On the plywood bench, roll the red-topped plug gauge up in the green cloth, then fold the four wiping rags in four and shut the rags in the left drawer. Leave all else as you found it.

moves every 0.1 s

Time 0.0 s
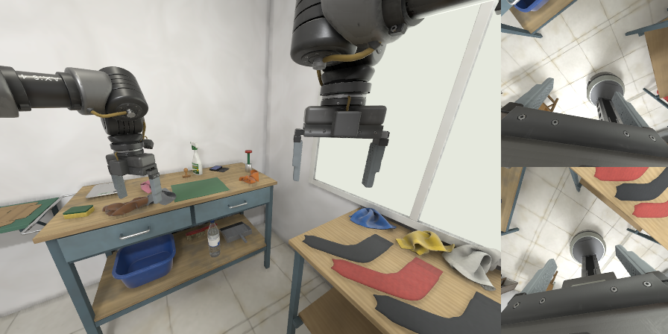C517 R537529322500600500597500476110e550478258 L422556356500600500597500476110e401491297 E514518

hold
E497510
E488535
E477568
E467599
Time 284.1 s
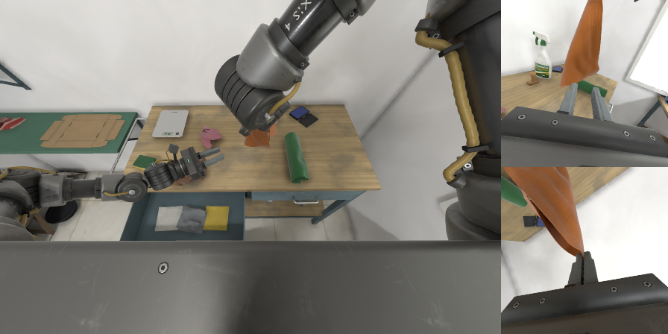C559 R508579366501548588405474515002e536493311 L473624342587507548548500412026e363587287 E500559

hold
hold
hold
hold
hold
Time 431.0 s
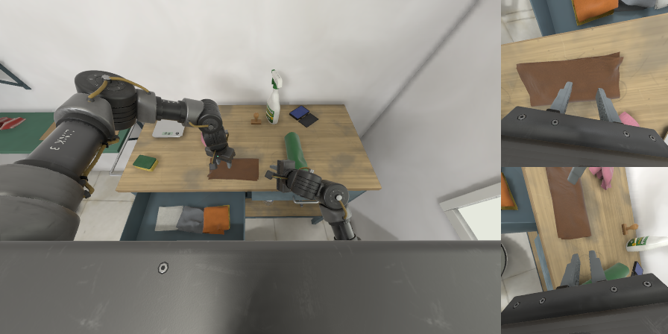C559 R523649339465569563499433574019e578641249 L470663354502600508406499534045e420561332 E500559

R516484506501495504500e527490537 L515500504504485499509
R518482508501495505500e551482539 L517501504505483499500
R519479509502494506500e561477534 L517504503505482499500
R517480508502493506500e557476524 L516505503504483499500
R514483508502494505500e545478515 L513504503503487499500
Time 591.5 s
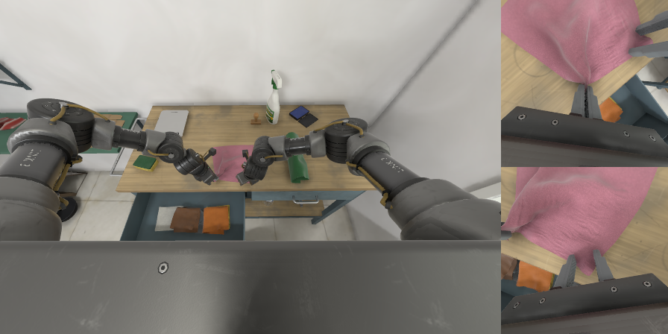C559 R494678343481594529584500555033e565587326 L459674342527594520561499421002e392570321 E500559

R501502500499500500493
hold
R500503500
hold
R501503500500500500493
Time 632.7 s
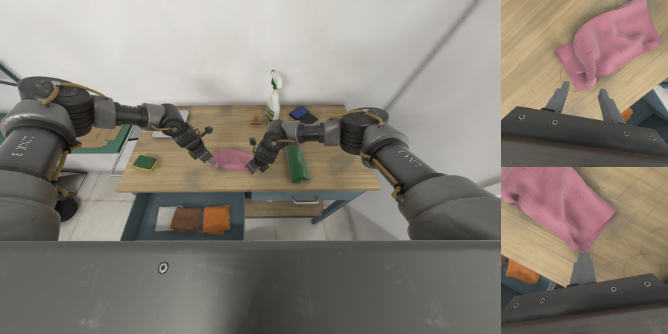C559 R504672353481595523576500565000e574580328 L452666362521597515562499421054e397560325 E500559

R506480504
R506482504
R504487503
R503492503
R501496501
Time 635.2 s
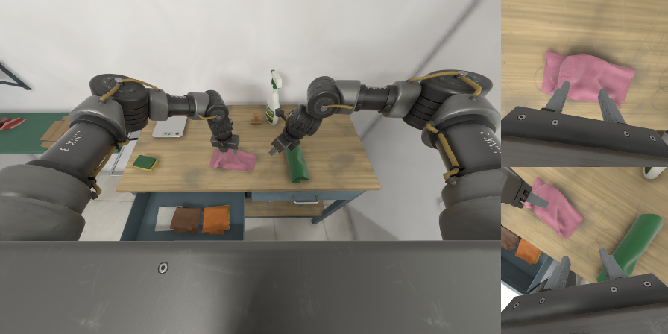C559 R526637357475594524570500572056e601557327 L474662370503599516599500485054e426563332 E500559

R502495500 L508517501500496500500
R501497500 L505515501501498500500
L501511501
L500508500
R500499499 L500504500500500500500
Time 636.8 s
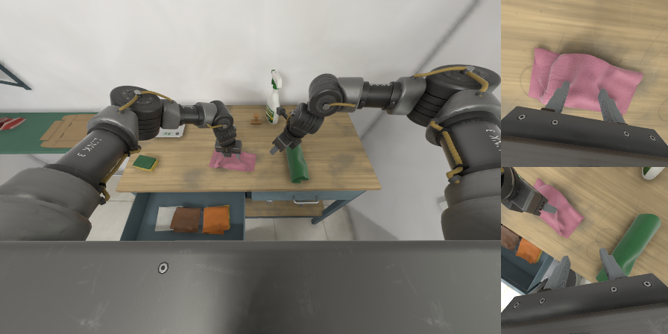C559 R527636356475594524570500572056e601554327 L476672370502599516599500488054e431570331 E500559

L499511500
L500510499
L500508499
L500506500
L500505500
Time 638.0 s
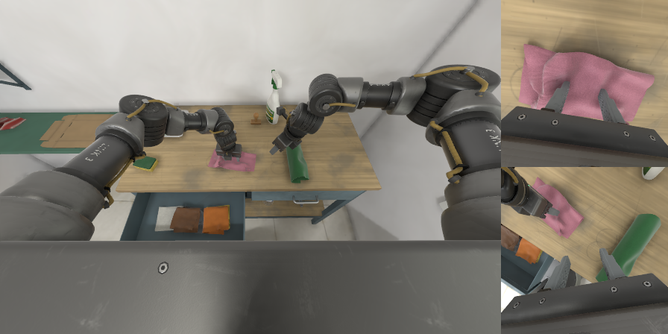C559 R527636356475594524570500572056e601554327 L476678370502599517599500488054e433574330 E500559

L500502500
L500503500
L500503500
L500503499
L500504499
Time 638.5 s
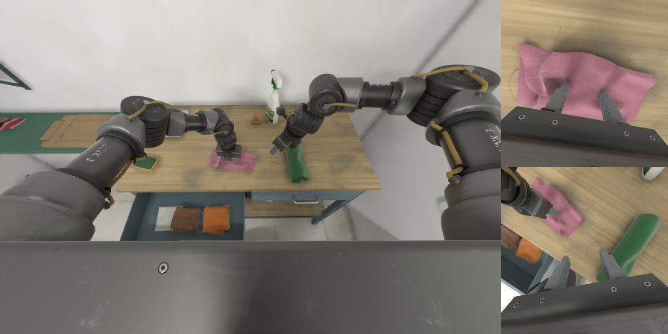C559 R527636356475594524570500572056e601554327 L476679370502599517599500488054e433575330 E500559

L500503500
hold
L500503500500500500495
hold
hold
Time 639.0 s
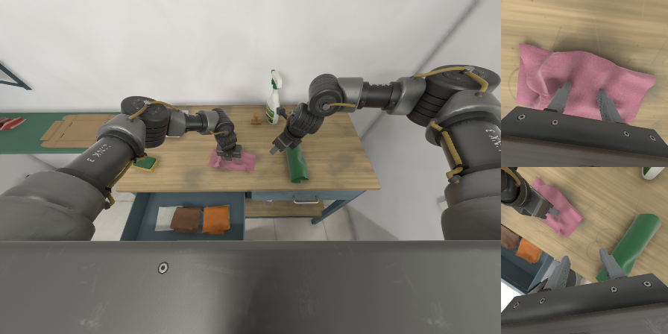C559 R527636357475594524570500572056e601554327 L476679370502599517599500488049e433575330 E500559

hold
L500503500499500500495
hold
hold
hold
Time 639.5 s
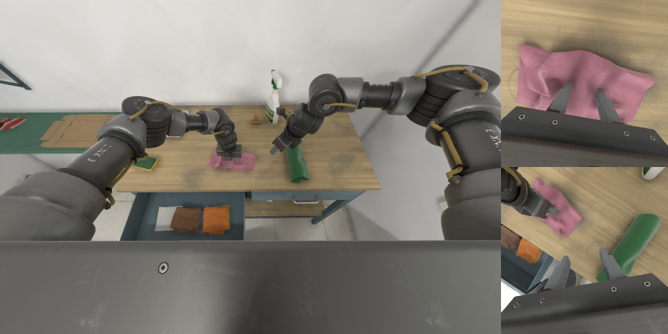C559 R527636357475594524570500572056e601554327 L476679370502599516599500488045e434575330 E500559

L499503500500500500496
hold
L499503500500500500497
hold
L499503500500500500497
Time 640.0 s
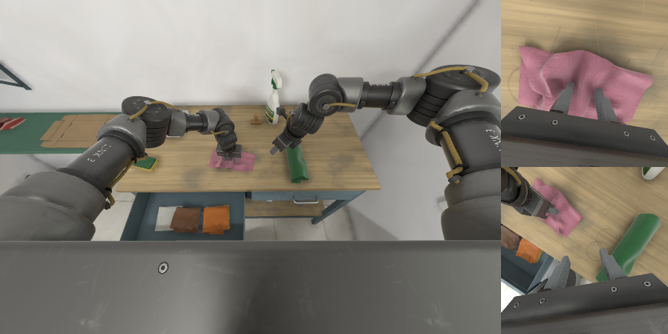C559 R527636357475594524570500572056e601554327 L476679370502599516599500488036e434575330 E500559

hold
hold
hold
L499503500500500500495
hold
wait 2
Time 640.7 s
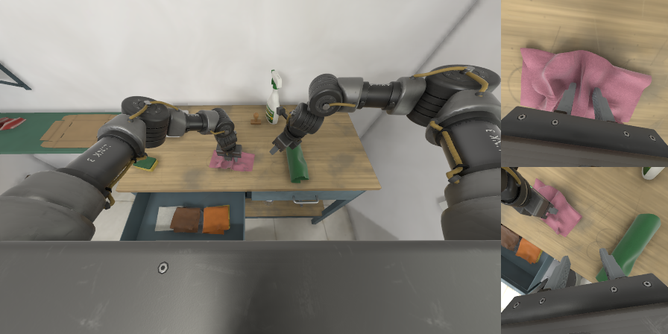C559 R527636357475594524570500572056e601554327 L476679370502599516599500488031e434575330 E500559

L499502500500500500496
hold
L499503500500500500497
hold
L499503500500500500497
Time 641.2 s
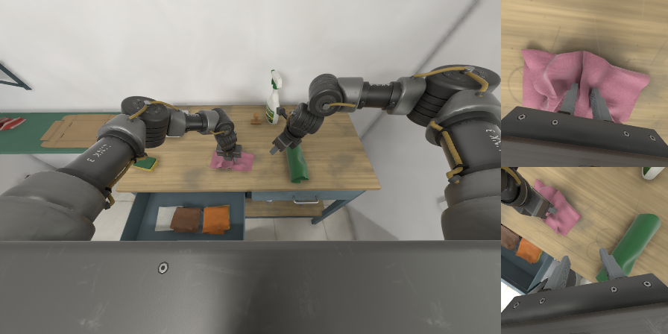C559 R527636357475594524570500572056e601554327 L476679370502599517599500488022e433575330 E500559

hold
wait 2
L499503500500499500495
hold
L500503500500500500500
hold
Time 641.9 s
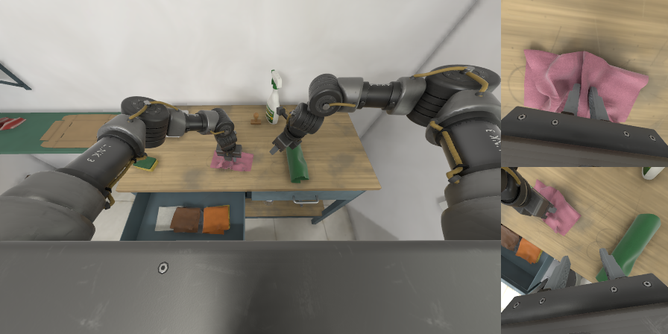C559 R527636357475594524570500572056e601554327 L476679370502599517599500489018e433575330 E500559

L499503500500500500495
hold
hold
hold
L500503500500500500496
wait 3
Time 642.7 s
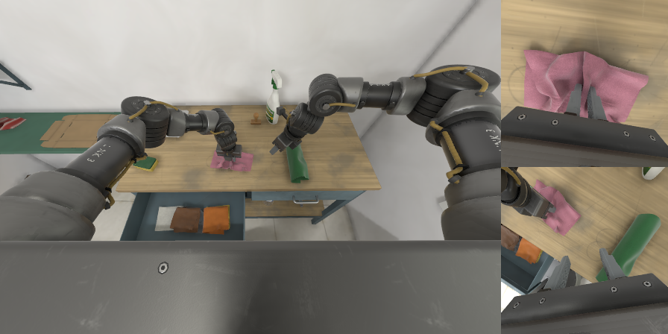C559 R527636357475594524570500572056e601554327 L476679370502599517599500489013e433575330 E500559

L500503500500500500495
hold
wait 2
L499503500500500500494
hold
L499503499499500500495
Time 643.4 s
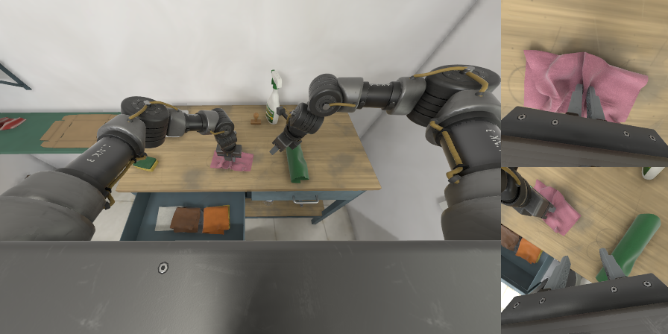C559 R527636357475594524570500572056e601554327 L476679370502599517599500488009e433575330 E500559

L499503499499500500495
hold
L500503500500500500500
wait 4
L500501500
hold
hold
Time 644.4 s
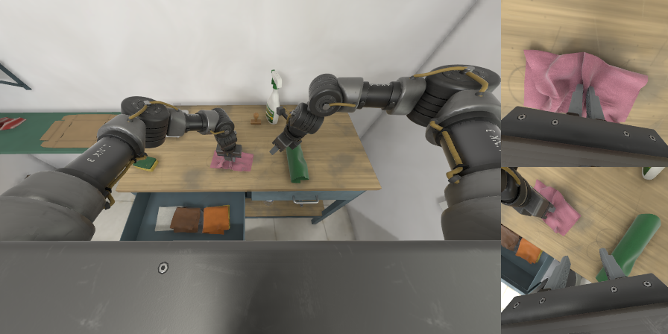C559 R527636356475594524570500572056e601554327 L476678370502599517599500489008e433575330 E500559

hold
L499500499
L499499500
L500499500
L500499500
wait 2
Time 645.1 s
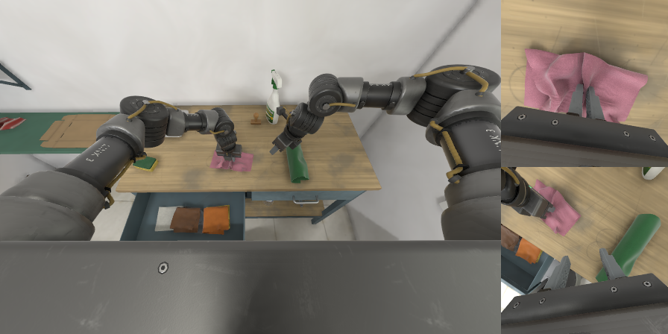C559 R527636356475594524570500572056e601554327 L476678370502599517599500489008e433575330 E500559

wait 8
L500499500
L500497500
L500496500
L500495500
L500495500
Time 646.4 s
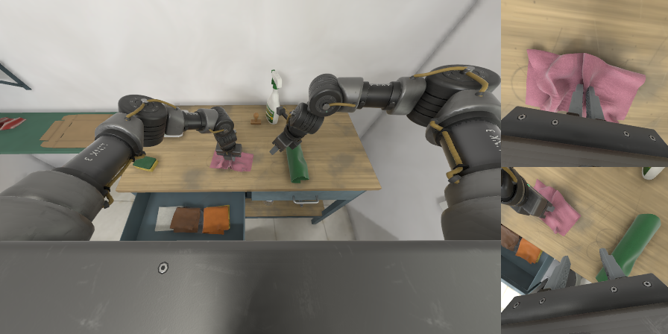C559 R527636356475594524570500572056e601554327 L476677370502599517599500489008e433574330 E500559

L500494500
L500494499
L500493500
L500492500
L500491500
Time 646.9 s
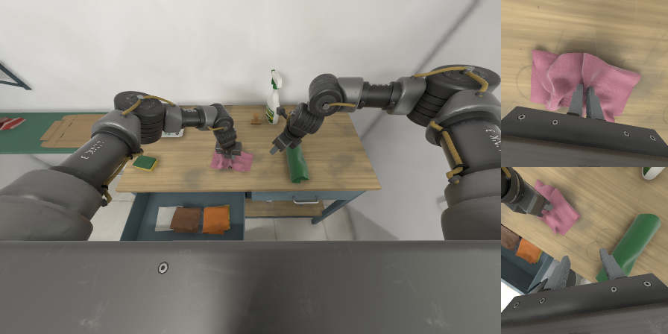C559 R527636356475594524570500572056e601554327 L476673370502599516599500489008e431572330 E500559

L500490500
L499490500
L499490500
L500491500
L501492500
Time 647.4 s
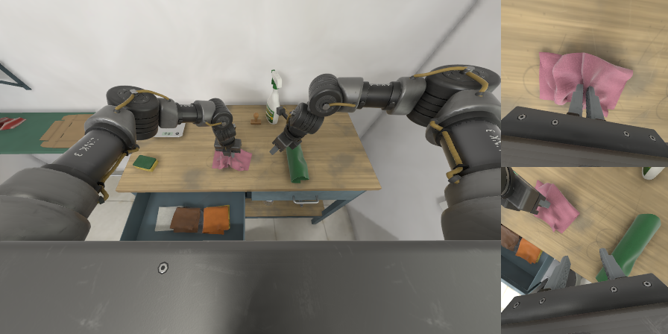C559 R527636356475594524570500572056e601554327 L476669370502599517599500489008e430569331 E500559

L500494500
L500496500
hold
hold
hold
L500501499
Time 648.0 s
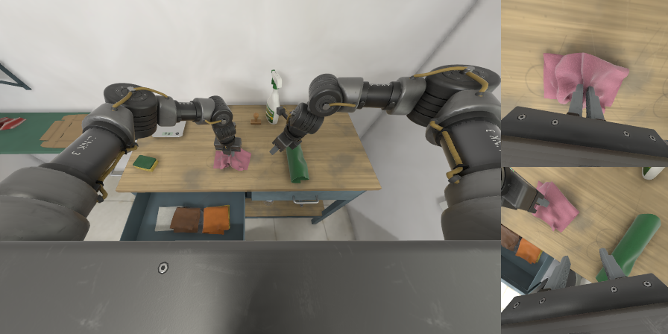C559 R527636356475594524570500572056e601554327 L476667370502599516599500489008e430568331 E500559

L500502499
L500504500
L500506500
L500509500
L500510500
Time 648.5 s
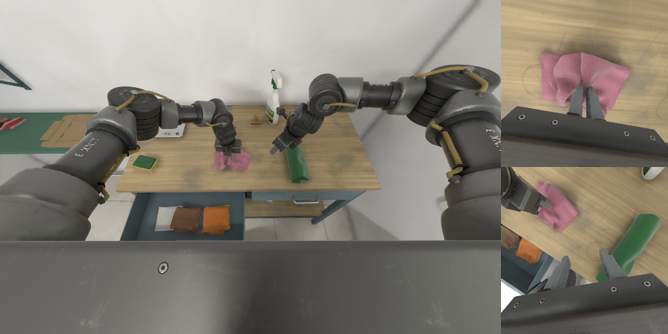C559 R527636356475594524570500572056e601554327 L476669370502599516599500489008e430570331 E500559

L500510500
L500509500500500500509
L499508499
L498506500500500500510e502500500
L497505500500500500504
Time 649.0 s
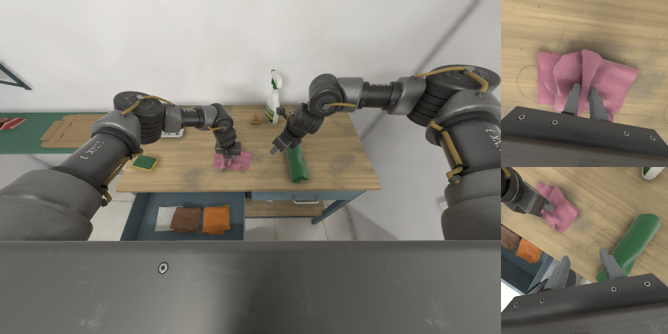C559 R527636356475594524570500572056e601554327 L476674370502599516599500489018e431572330 E500559

L496504501500500500505
L496504500
L496504500500500500513
L497504500
L498504500
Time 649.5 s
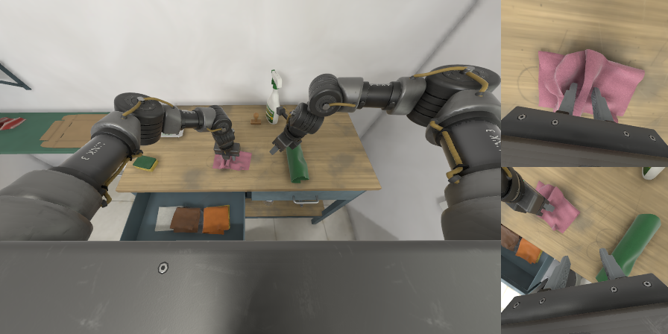C559 R527636356475594524570500572056e601554327 L474676370502599516599500488028e431573330 E500559

L499504500
L500504500
L500503500
hold
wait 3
L500501500
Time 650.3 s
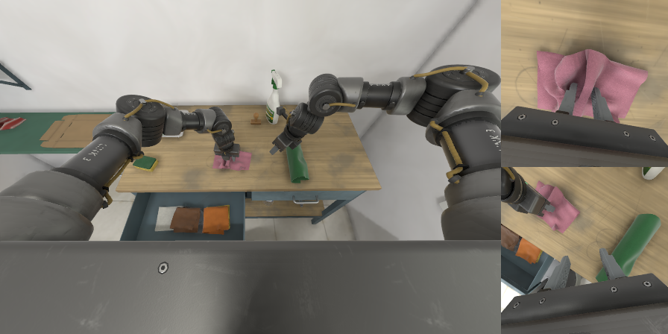C559 R527636356475594524570500572056e601554327 L474678370502599516599500489028e431574330 E500559

L500502500
L500503500
L500503500
L500503499
L500503499
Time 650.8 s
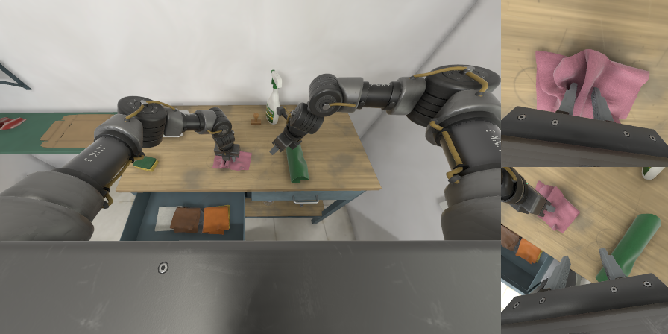C559 R527636356475594524570500572056e601554327 L474679371502599516599500489028e432575330 E500559

L500503500500500500496
hold
hold
hold
L500503500500500500497
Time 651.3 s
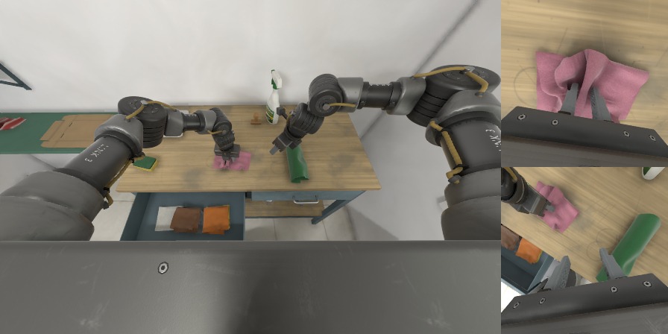C559 R527636357475594524570500572056e601554327 L474679371502599516599500489024e432575330 E500559

hold
L500503499500500500497
hold
hold
hold
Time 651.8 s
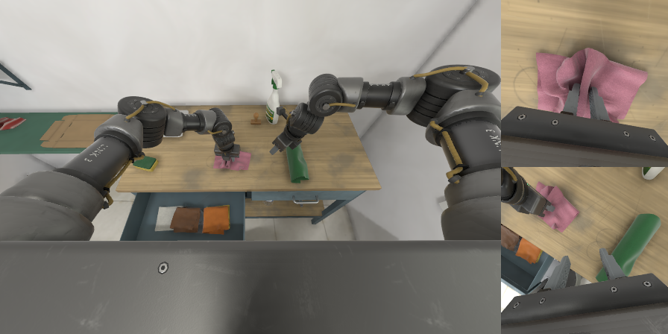C559 R527636357475594524570500572056e601554327 L474679371502599517599500489019e432575330 E500559

L500503500500500500496
hold
L499502500500500500497
L499503500
L499503500500500500497
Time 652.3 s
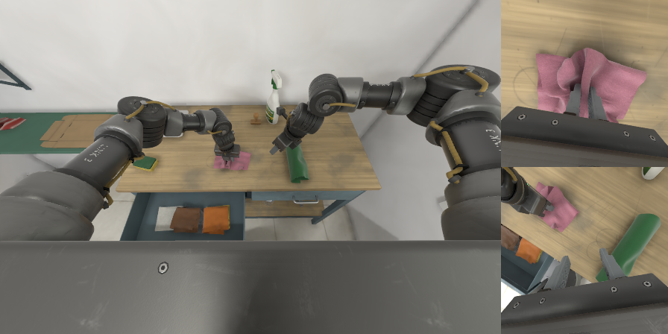C559 R527636357475594524570500572056e601554327 L474679371502599517599500489012e431575330 E500559

hold
L499503499500500500494
L499503499500500500494
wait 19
L498504500
hold
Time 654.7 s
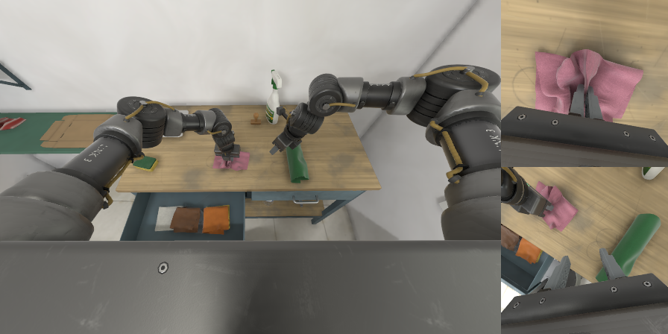C559 R527636357475594524570500572056e601554327 L474679371502598517599500489004e431575330 E500559

L498503499
hold
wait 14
L498504500
hold
L498503499
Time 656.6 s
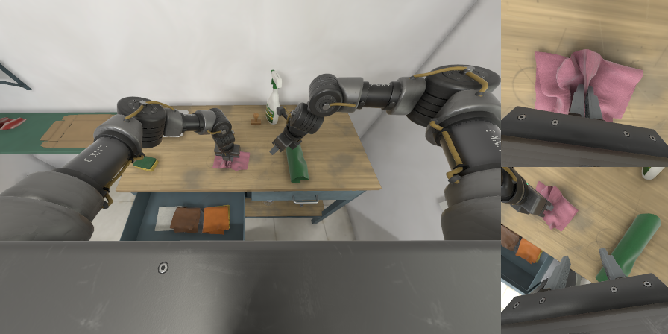C559 R527635357475594524570500572056e601554327 L474679371502598517599500489004e431575330 E500559

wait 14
L499502500
hold
hold
L498501500
L498500500
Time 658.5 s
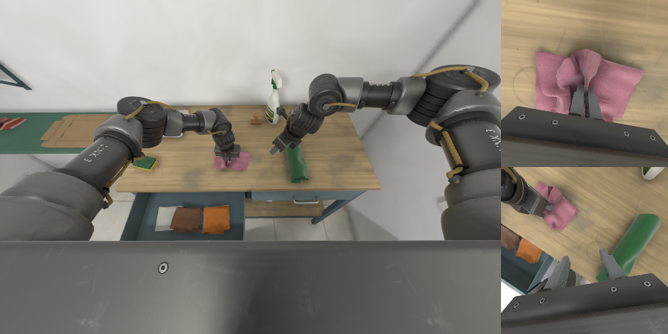C559 R527636356475594524570500572056e601554327 L474678371502599517599500489004e431575330 E500559

hold
L499499500
hold
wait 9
L500500500500500500509
hold
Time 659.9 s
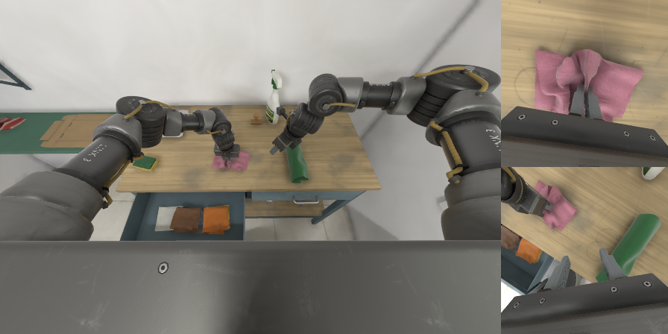C559 R527636356475594524570500572056e601554327 L474678370502599517599500489004e431575330 E500559

hold
hold
L500500499500500500493
L500500499500500500493
L500500500500500500493
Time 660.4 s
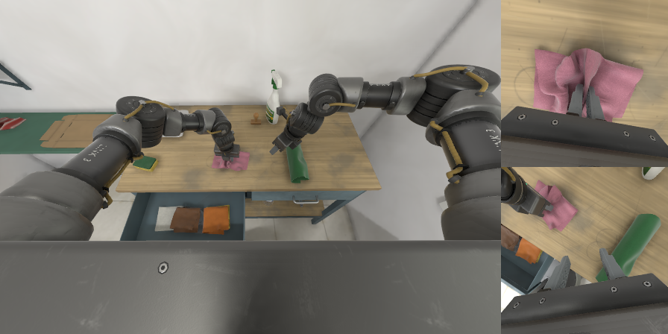C559 R527636356475594524570500572056e601554327 L474678370502599517599500489004e431575330 E500559

hold
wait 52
L500499500
hold
L500498500
L500497500
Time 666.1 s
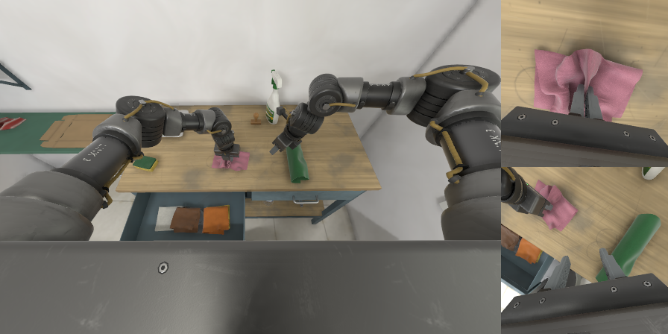C559 R527636356475594524570500572056e601554327 L474678370502599517599500489004e431575330 E500559

L500495500
L500495500
L500495499
L500495499
L500494500
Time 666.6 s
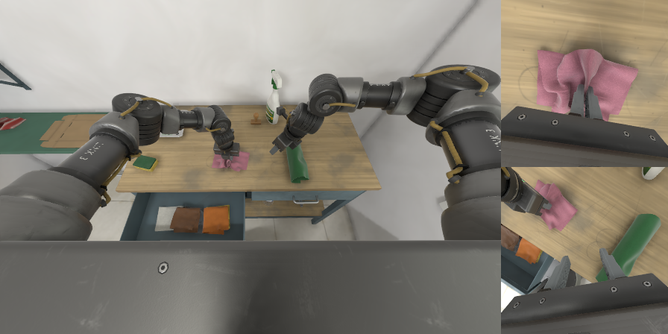C559 R527636356475594524570500572056e601554327 L474675370502599517599500489004e430573330 E500559

L500493500
L500492500
L500491500
L500490500
L500490500
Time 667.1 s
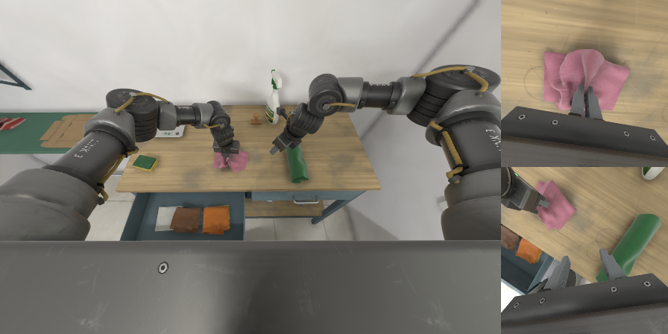C559 R527636356475594524570500572056e601554327 L474671370502599517599500489004e429571331 E500559

L500491500
L500491500
L500490500
L500490500
L500492500
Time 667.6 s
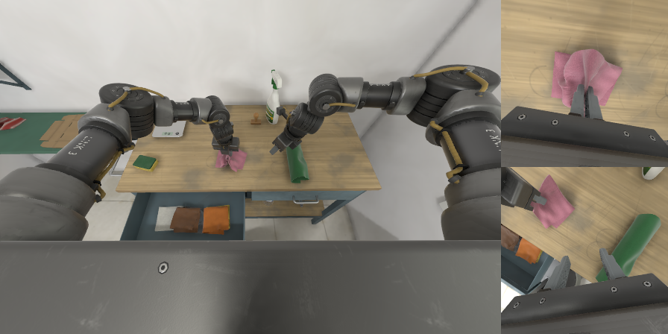C559 R527636356475594524570500572056e601554327 L474666370502599517599500489004e427568331 E500559

L500493499
L500495499
L500497500
hold
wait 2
L500498500
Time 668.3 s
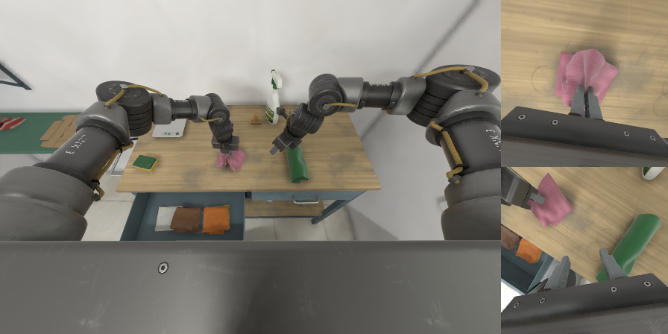C559 R527636356475594524570500572056e601554327 L474665370502599517599500489004e427566331 E500559

L500497500
L500494500
L500492499
L500490500e500490502
L499489500
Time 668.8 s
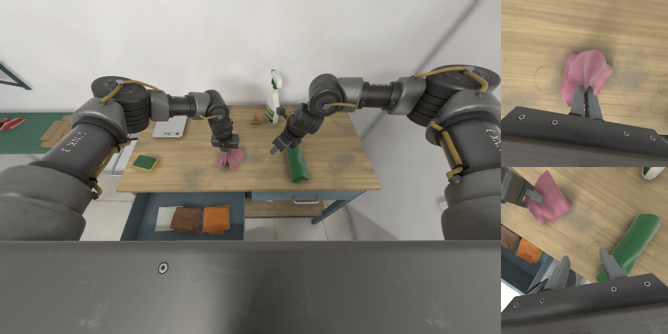C559 R527636356475594524570500572056e601554327 L474662370502599517599500489004e426564332 E500559

L500488500
L500487499
L500487500
L499487500
L499486499499500500500
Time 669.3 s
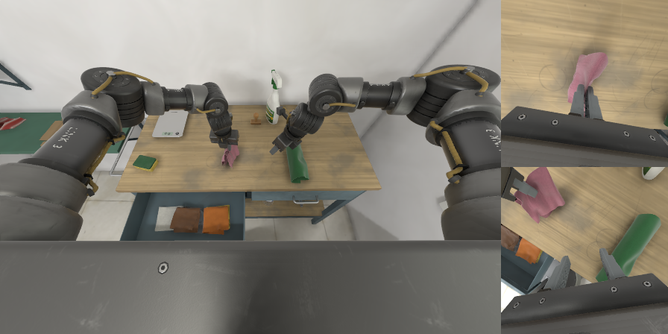C559 R527636356475594524570500572056e601554327 L474655370502599517599500489004e425559332 E500559

L499485498
L498484497
L496485496499499500500
L496486497
L497489497499499501500
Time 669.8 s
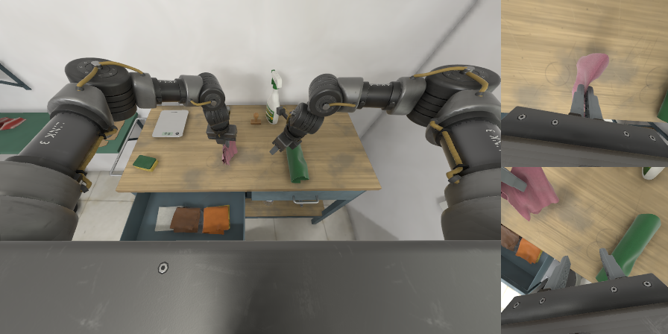C559 R527636356475594524570500572056e601554327 L472647369502599516599500490004e422555333 E500559

L498492497
L499495498
L499497499
hold
hold
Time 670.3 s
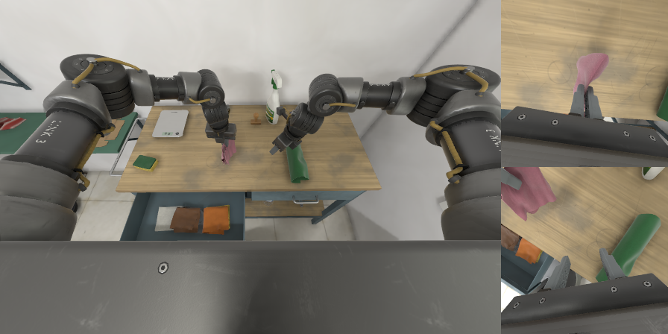C559 R527636356475594524570500572056e601554327 L472645368501599515600500490004e421553333 E500559

hold
hold
hold
hold
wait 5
L499500496500500499500
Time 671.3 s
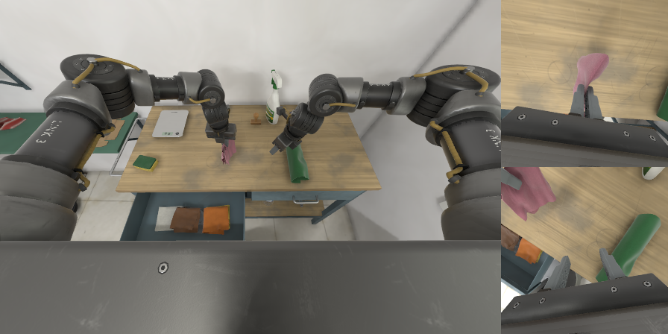C559 R527636356475594524570500572056e601554327 L472646368501599515600500490004e422553333 E500559

L498500491500500497500
L497500484499499495500e482499497
L495500478498499494500
L494500472498500492500
L493501468498501491500
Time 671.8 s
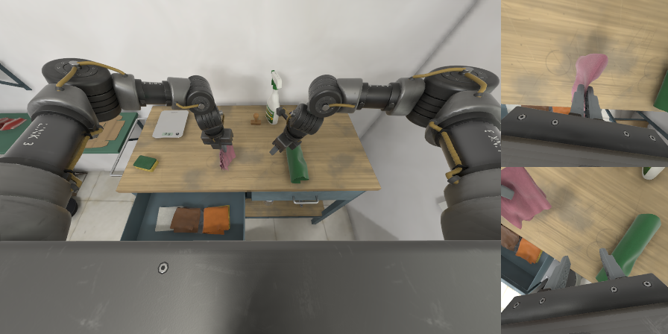C559 R527636356475594524570500572056e601555327 L470646360509599513599492491004e411555330 E500559

L494500466498500491500
L494501466498500492500
L494501466497500492500
L494502466497500492500
L494502465498500493500e472508486
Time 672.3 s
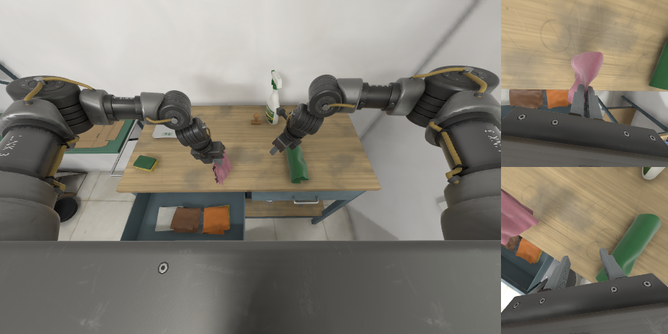C559 R527636356475594524570500572056e601555327 L467647345522597510597479491004e395559324 E500559

L494502465498500493500e474506486
L494502466498500494500
L494502466498500494500
L494503466498500494500
L494504466498500494500
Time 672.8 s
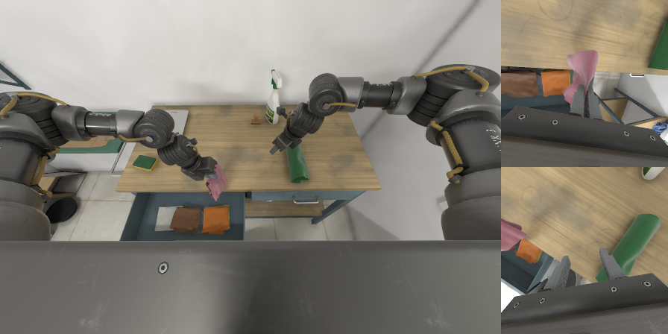C559 R527635356475594524570500572056e601554327 L464647326533594508594467492004e383563316 E500559

L494505466498500494500
L495507468498500495500
L496510472499499496500
R500500500 L498513476
L498519481500498499500e494517489
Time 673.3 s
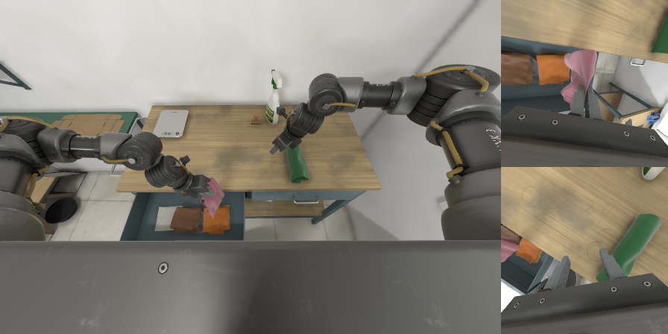C559 R527635356475594524570500572056e601554327 L462652311540591506591460494004e374571308 E500559

L499523485e496518490
L498526488501498500500e497520489
L499527490
L499526494501499499500
L500524497501499499500
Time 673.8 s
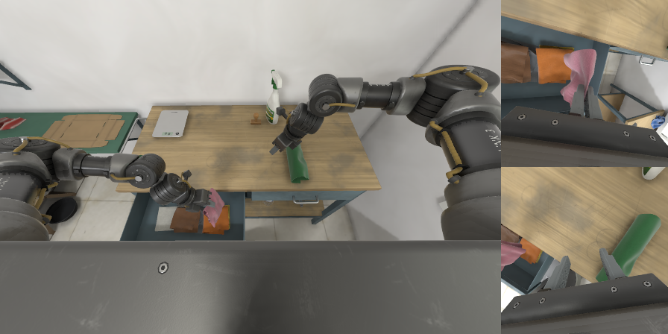C559 R527636356475594524570500572056e601554327 L462664305541591508591459496004e373581302 E500559

L500523499501498500500
L501521499
L501521500501499500500
L501521500501499500500
L501519500
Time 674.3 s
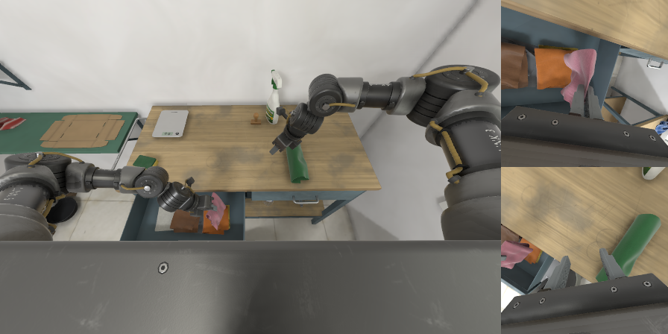C559 R527636356475594524570500572056e601554327 L462676305541591510591460497004e374589298 E500559

L501516500500499500500
L501511500
L501507500
hold
L500501500
